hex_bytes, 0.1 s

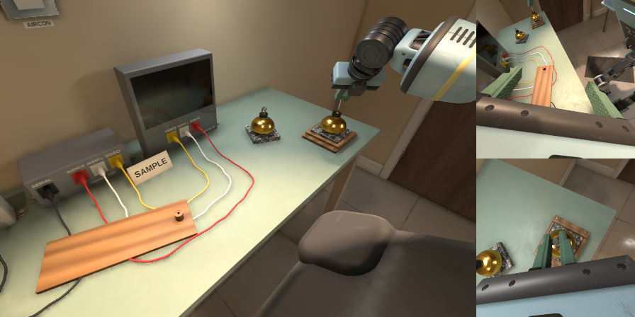R 302 278 615, 8 80 59, 99 -1 -12, 14. L -284 138 66, 71 51 49, 29 42 -86, 110. Base. Camera 1221, 0 64 77, 100 0 0

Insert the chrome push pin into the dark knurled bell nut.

7E37FD822800800800FFF800800800800800800000800800800
